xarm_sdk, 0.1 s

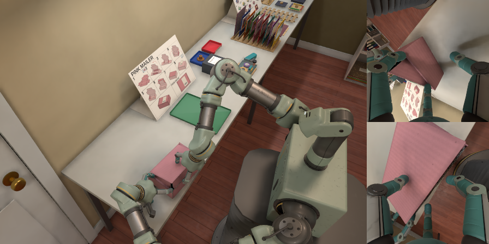R 443 -12 92, 27 -9 -96, -91 29 -28, 86, tips 0 -52 147, 43 25 146, -43 25 147. L 529 105 61, -18 -61 -78, 23 74 -63, 101, tips 0 58 146, 51 -29 147, -51 -30 147. Base. Camera 228 570 1105, 24 -62 -75, -93 -36 0
right.set_servo_cartesian([443.1, -11.6, 91.8, -163.4, 0.0, -107.4])
right.set_gripper_position(513)
right.move_thumb(0.0, -52.3, 147.0)
right.move_index(43.3, 24.9, 146.5)
right.move_middle(-43.5, 25.4, 146.6)
left.set_servo_cartesian([528.9, 105.4, 61.3, -140.8, 0.6, 162.9])
left.set_gripper_position(604)
left.move_thumb(0.0, 58.1, 146.5)
left.move_index(50.7, -29.0, 147.0)
left.move_middle(-50.8, -29.9, 146.9)
base.move(0.0, 0.0, 0.0)

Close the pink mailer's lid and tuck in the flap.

right.set_servo_cartesian([438.6, -10.8, 89.3, -170.6, -0.1, -107.4])
right.set_gripper_position(505)
right.move_thumb(0.0, -50.3, 146.0)
right.move_index(43.8, 25.2, 147.0)
right.move_middle(-43.1, 24.6, 146.8)
left.set_servo_cartesian([529.0, 104.5, 52.4, -142.0, -0.1, 163.6])
left.set_gripper_position(517)
left.move_thumb(0.0, 58.3, 146.4)
left.move_index(44.1, -26.2, 148.1)
left.move_middle(-46.8, -16.0, 146.9)
